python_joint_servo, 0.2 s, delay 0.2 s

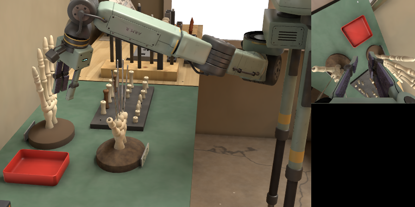R joints -68 109 77 52 71 96 -50, 774 372 1036, 29 -14 -95, 82 -48 33, 28. Torso joints 587. Base. Camera 386 1456 1491, 12 -91 -40, -99 -14 1
arm.servo_j([-1.185, 1.902, 1.340, 0.901, 1.235, 1.684, -0.879])
arm.gripper.move(0.028)
torso.move(0.587)
base.move(0.000, 0.000, 0.000)

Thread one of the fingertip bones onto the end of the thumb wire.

arm.servo_j([-1.129, 1.976, 1.429, 1.182, 1.319, 1.601, -1.317])
